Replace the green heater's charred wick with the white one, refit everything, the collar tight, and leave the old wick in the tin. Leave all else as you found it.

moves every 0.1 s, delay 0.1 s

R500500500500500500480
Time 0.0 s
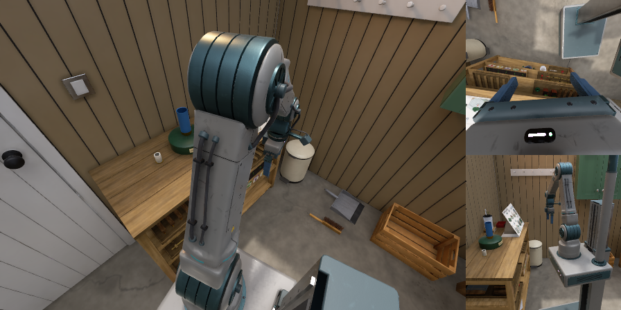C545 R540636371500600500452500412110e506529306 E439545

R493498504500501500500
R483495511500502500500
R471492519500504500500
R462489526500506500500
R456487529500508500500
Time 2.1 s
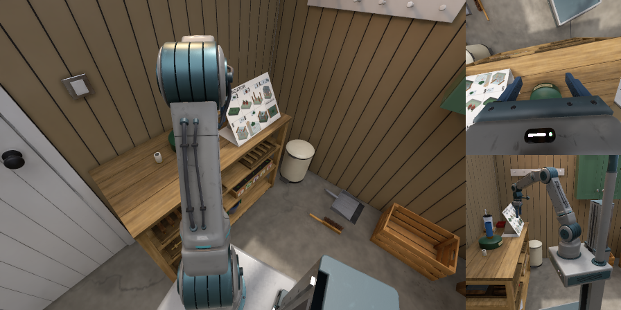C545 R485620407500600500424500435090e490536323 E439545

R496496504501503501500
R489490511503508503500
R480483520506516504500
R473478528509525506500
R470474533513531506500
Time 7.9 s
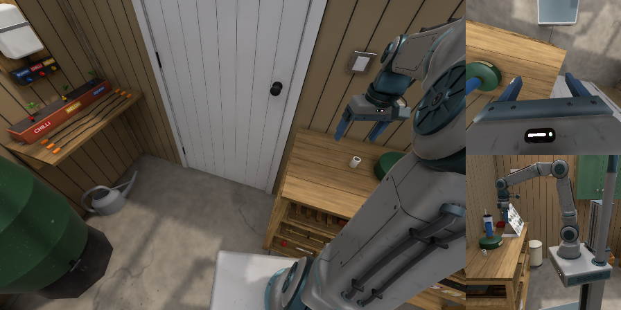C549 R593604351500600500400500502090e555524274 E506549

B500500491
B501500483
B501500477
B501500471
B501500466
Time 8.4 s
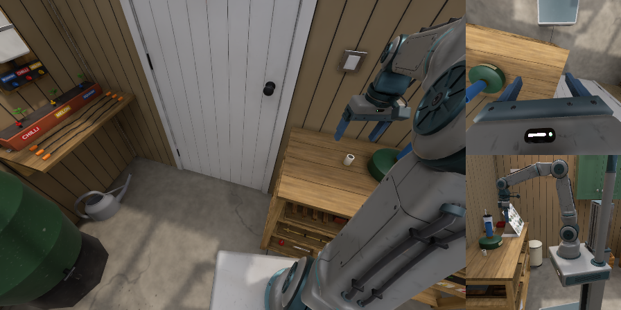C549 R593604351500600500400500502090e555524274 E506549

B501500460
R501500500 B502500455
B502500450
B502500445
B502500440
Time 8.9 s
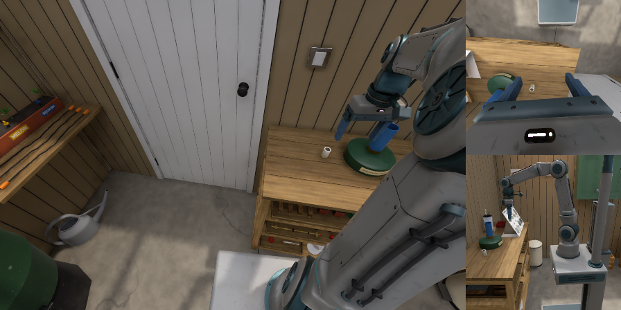C549 R593604351500600500400500502090e554524275 E506549

B502500435
B502500431
B503500427
B503500423
R501500500 B503500420
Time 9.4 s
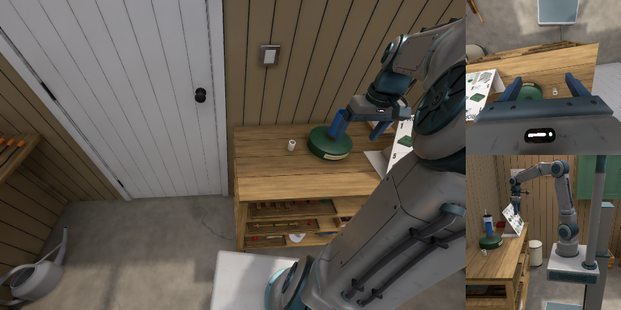C549 R593604351500600500400500502090e554524275 E506549

B503500417
B503500414
B503500412
B503500410
B503500409
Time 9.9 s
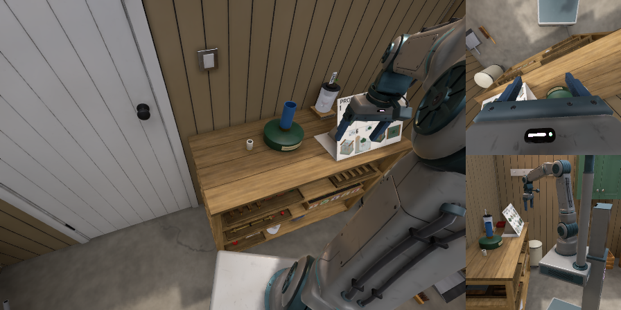C549 R593604351500600500400500502090e555524275 E506549

B503500407
B504500407
B504500407
B504500407
B503500408
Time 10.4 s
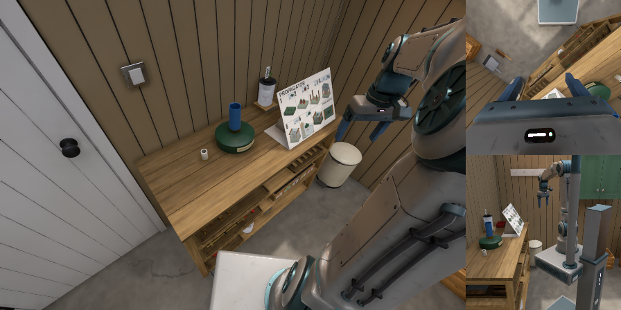C549 R593604351500600500400500502090e554524275 E506549

B503500409
B503500411
B503500413
B503500415
B503500418
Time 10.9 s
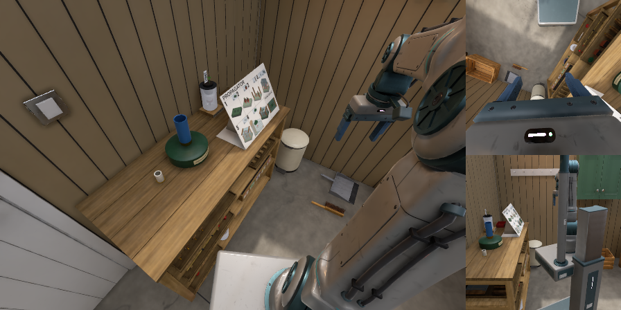C549 R593604351500600500400500502090e554524275 E506549

B503500421
B503500425
B503500429
B503500433
B502500438
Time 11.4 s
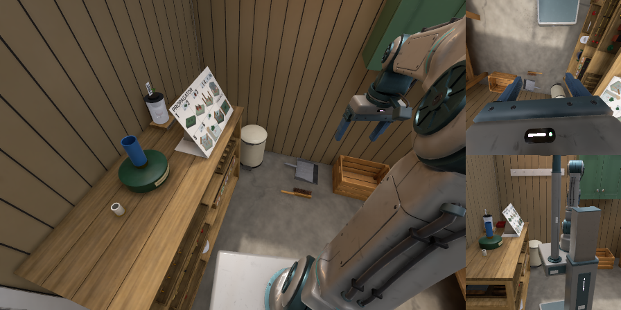C549 R593604351500600500400500502090e555524274 E506549

B502500442
B502500448
R499500500 B502500453
B502500459
B502500464
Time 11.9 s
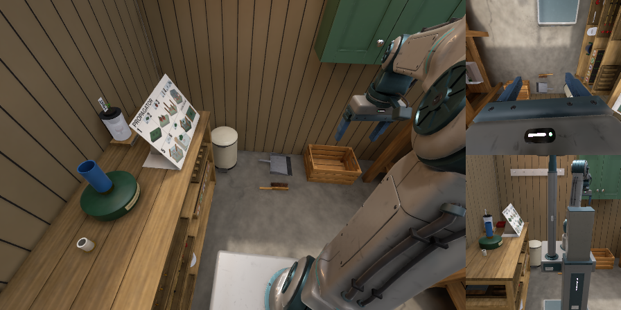C549 R593604351500600500400500502090e554524274 E506549

B501500470
B501500476
R499499500 B501500482
B501500488
R499500501 B500500494
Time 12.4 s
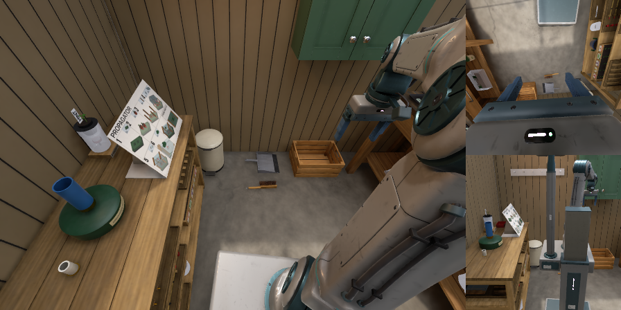C549 R593603351500600500400500502090e555524274 E506549

B503500498
B510500500
B520500501
B531500500
B540500500
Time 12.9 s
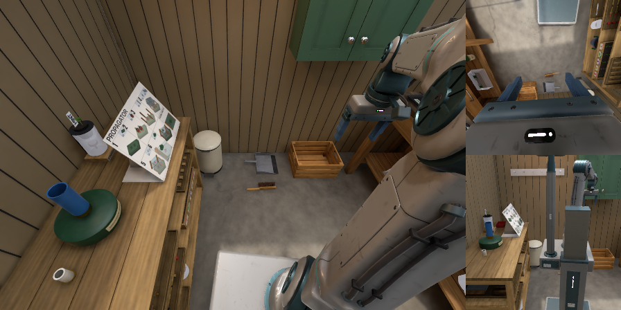C549 R593603351500600500400500502090e555524275 E506549

B548500499
B555500499
B562500499
B567500499
B571500499
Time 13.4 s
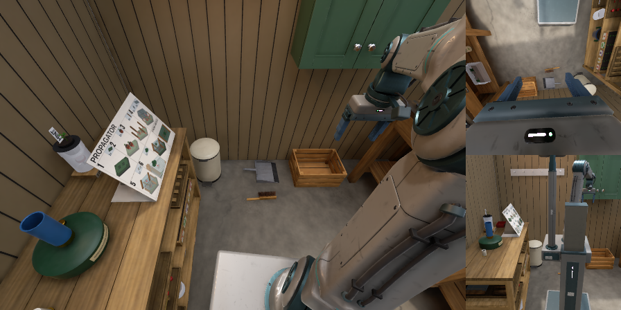C549 R593603351500600500400500502090e554524271 E506549

B573500499
B574500499
B573500500
B571500500
B568500500
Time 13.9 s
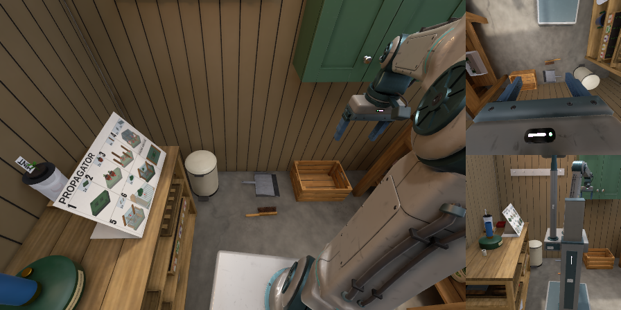C549 R593604351500600500400500502090e555524274 E506549

B563500500
B557500500
B550500500
B542500500
B534500500
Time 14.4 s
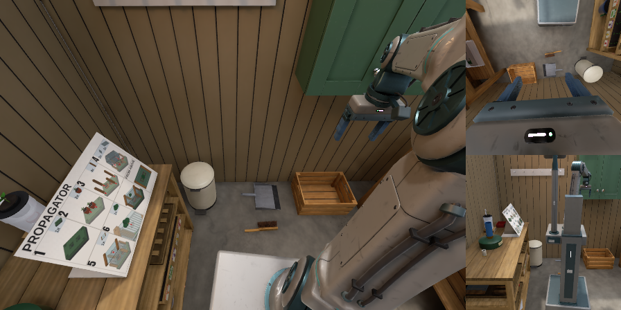C549 R593604351500600500400500502090e555524272 E506549

B524500500
B514500500
B505500501
B502500505
B502500512
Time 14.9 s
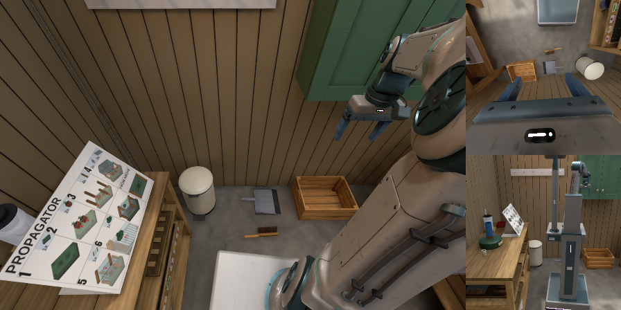C549 R593603351500600500400500502090e555524275 E506549

B504500520
B506500527
B508500533
B510500539
R499500501 B512500544
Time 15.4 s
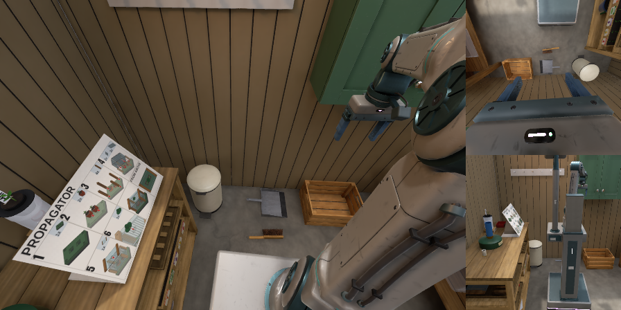C549 R593603351500600500400500502090e555524274 E506549

B513500550
B514501555
B515501561
B517501565
B518501569
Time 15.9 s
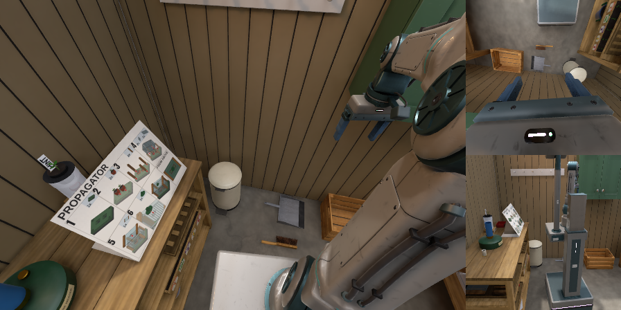C549 R592603352500600500400500502090e555524275 E506549

B519501574
R499500500 B520501579
B521501582
B522502585
B522502587
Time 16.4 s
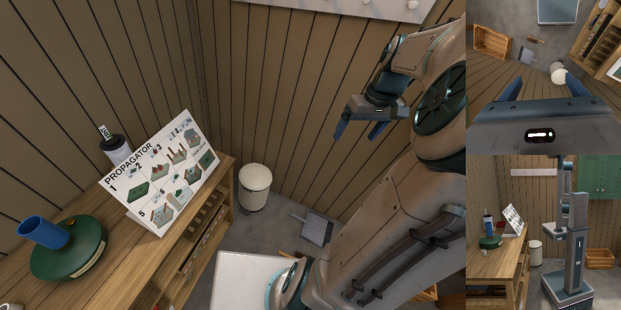C549 R592604352500600500400500502090e555524274 E506549

B523502589
B523502589
R500500500500499500500 B523502591
B523502592
B523502591
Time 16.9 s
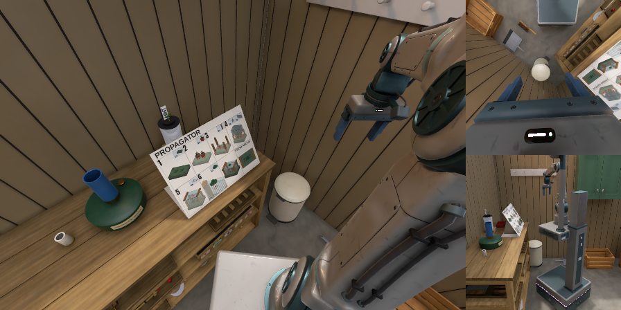C549 R592604352500600500400500501090e555524275 E506549

B523502590
B523502589
B523502587
B522502584
B521502581
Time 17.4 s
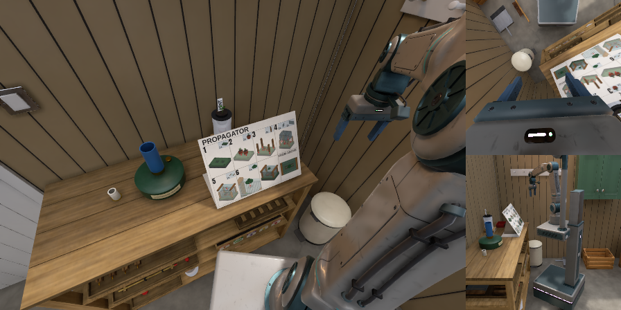C549 R592604352500600500400500501090e555524274 E506549

B520502579
B519502575
B518502571
B517502565
B516502561
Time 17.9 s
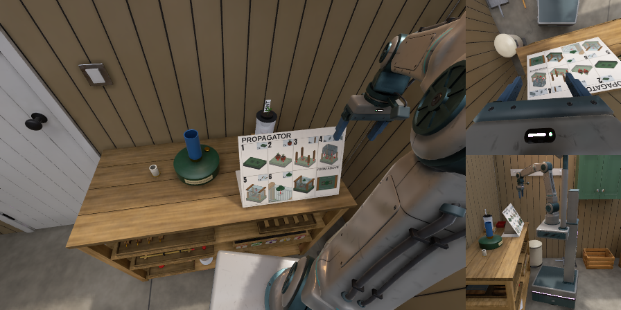C549 R592604352500600500400500501090e555524275 E506549

B515501555
B513501550
R501500499 B512501545
R501500499500501500500 B510501540
B508501534
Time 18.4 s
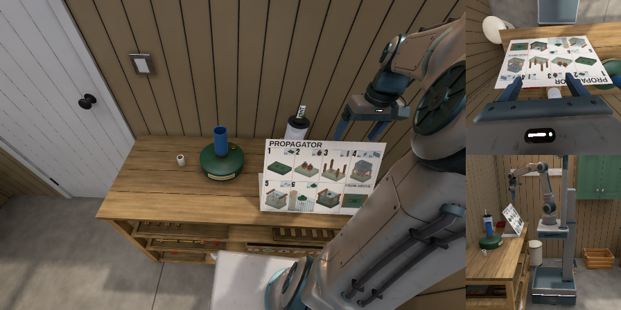C549 R592604351500600500400500501090e555524274 E506549

B506501527
B505501521
B504501514
R501500500
hold
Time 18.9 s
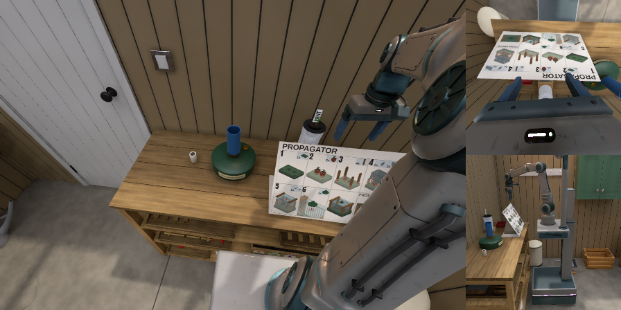C549 R592604351500600500400500502090e555524274 E506549

hold
hold
hold
R489502506 B500500500
R476505512
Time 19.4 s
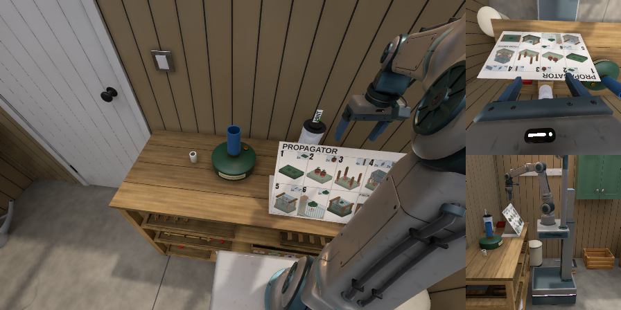C549 R591604352500600500400500502090e554524275 E506549

R463509520500499500500
R456510523
R452511525500499500500
R451511526500499500500
R451511526500498500500
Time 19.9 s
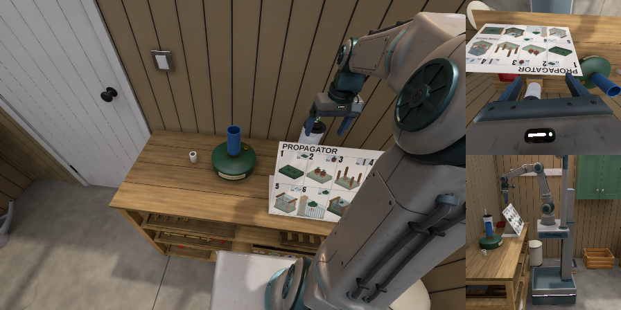C549 R572608362500600500400500501090e553525279 E506549

R452511526
R452511525501498501500
R452511525501498501500
R452511525500498500500
R452511526
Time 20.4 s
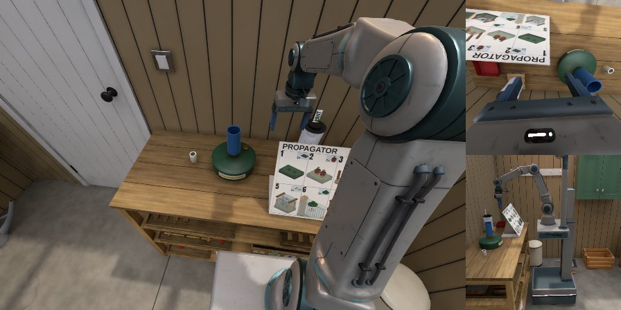C549 R545614376500600500400500497090e551529293 E506549

R451511526500499500500
R452511525501498500500
R452511525
R452511525500498501500
R453514525
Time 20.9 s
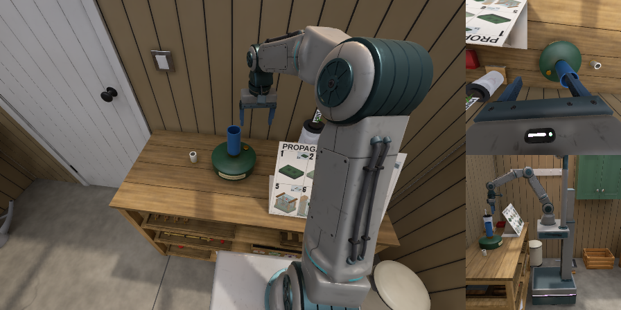C549 R523619388501600500400501495090e547535305 E506549

R456517523500499500500
R467519517501499500500
R479517511
R492510505
hold
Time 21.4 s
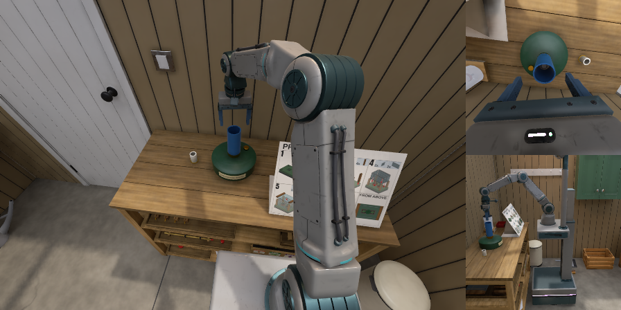C549 R506628397500600500400500493090e539544319 E506549

R500500500
hold
hold
R501510501
R501519502
R501528503
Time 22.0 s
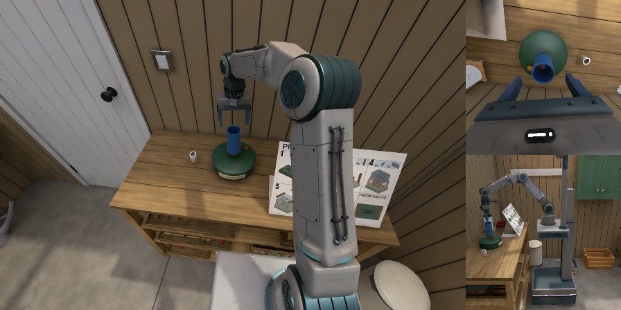C549 R505629397500600500400500493090e538545320 E506549

R500529502
R500527500
R500523500
R500517501
R500513500
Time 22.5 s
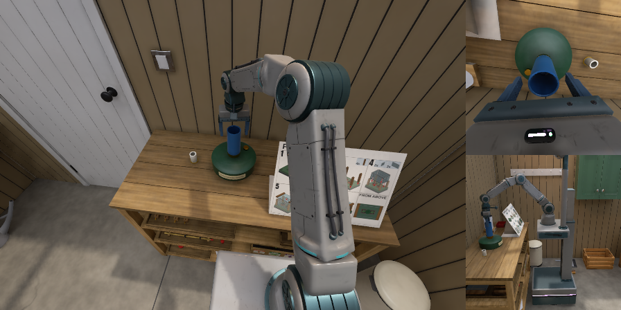C549 R505643398500600500400500493090e538549324 E506549

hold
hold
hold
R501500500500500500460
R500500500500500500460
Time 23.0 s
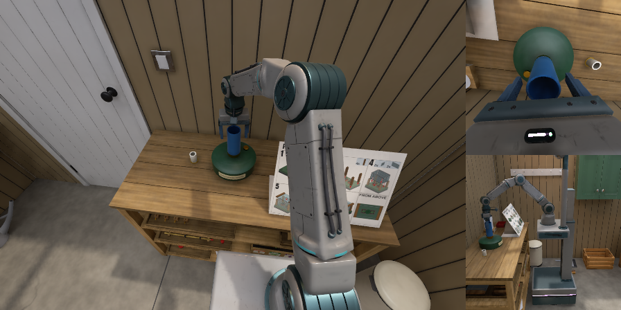C549 R505646398500600500400500493090e538550325 E506549

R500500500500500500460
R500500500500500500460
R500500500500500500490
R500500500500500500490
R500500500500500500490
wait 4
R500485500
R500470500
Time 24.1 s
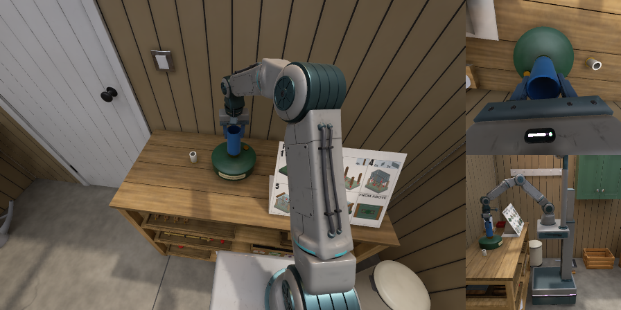C549 R505646398500600500400500493057e537550325 E506549

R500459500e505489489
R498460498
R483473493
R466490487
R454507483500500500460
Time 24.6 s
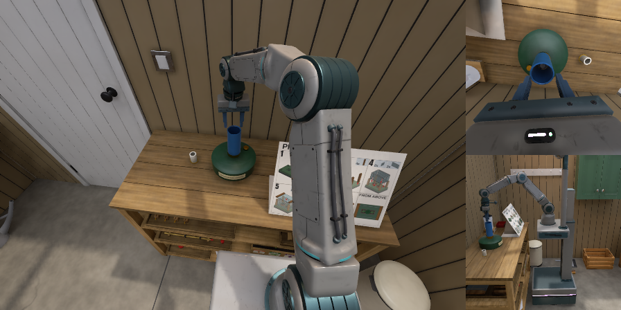C549 R501630397500600500400500493047e536545320 E506549

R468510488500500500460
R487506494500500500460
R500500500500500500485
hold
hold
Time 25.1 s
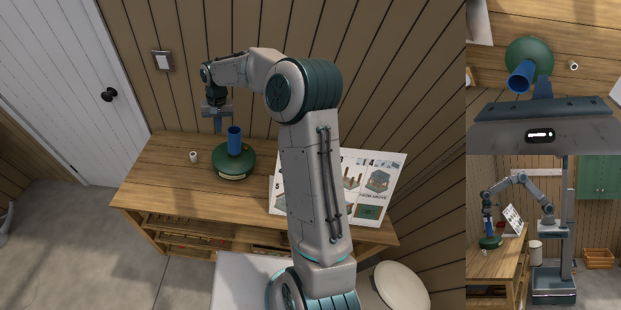C549 R491632392500600500400500493000e532546320 E506549

R501499500500500500540
R509497503500500500540
R518494507500500500540
R529493511500500500540
R534495512500500500530
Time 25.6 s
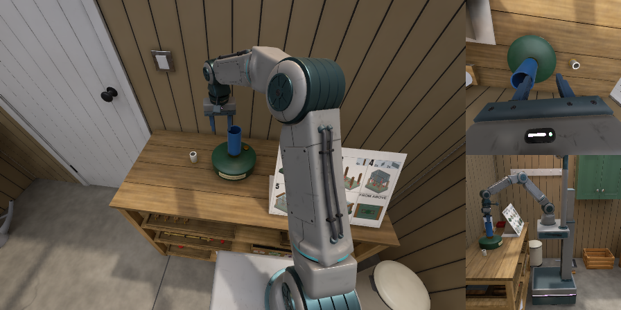C549 R495631394500600500400500493066e535545320 E506549

R528502510
R517507506
R507507503
hold
hold
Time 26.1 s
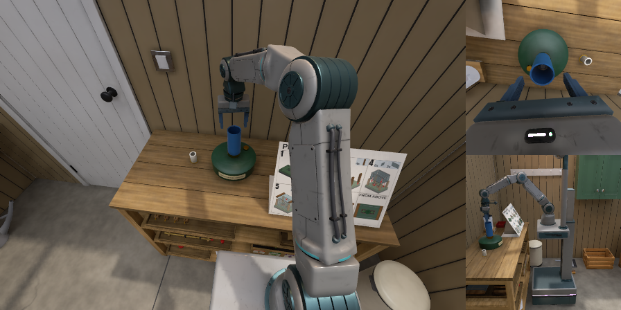C549 R505632398500600500400500493082e539546321 E506549

hold
R500503500
R501506500
hold
R501502500
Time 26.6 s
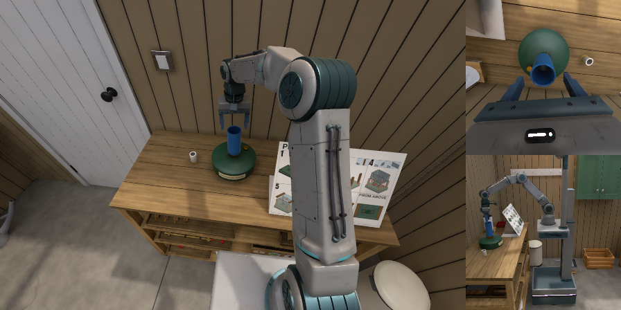C549 R506634398500600500400500493082e538546321 E506549

hold
hold
R500509500
R500519500
R501526499
R500525500
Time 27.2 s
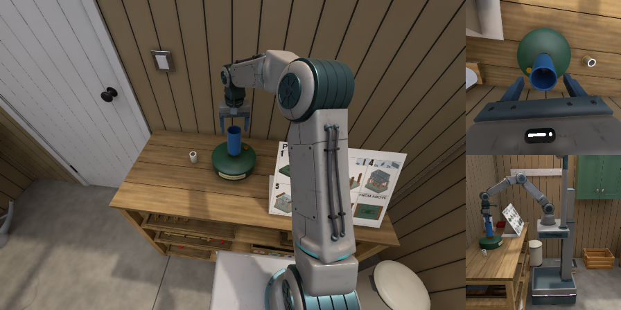C549 R506640398500600500400500493082e538548323 E506549

R500519500
R500514500
R501508500
hold
hold
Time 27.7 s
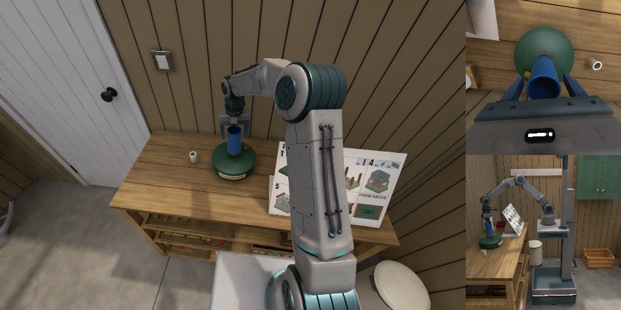C549 R506646398500600500400500493082e538550325 E506549

R500499500500500500460
R500500500500500500460
R500500500500500500460
R500500499500500500490
R500500500500500500490
R500500500500500500490
hold
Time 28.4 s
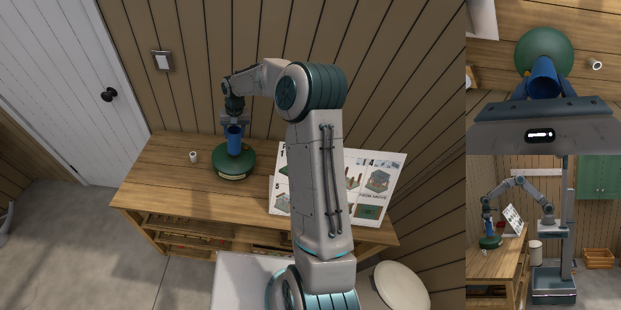C549 R506646398500600500400500493057e538550325 E506549

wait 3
R500485500
R500470500
R501459499
R498460498
R483472493
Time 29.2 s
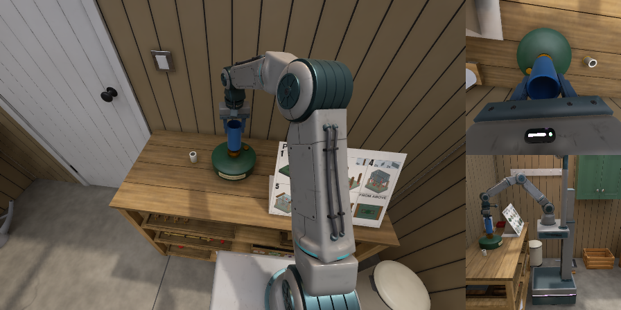C549 R506634398500600500400500493057e538546321 E506549

R465489487
R454506483
R451516482
R451521481
R451521481
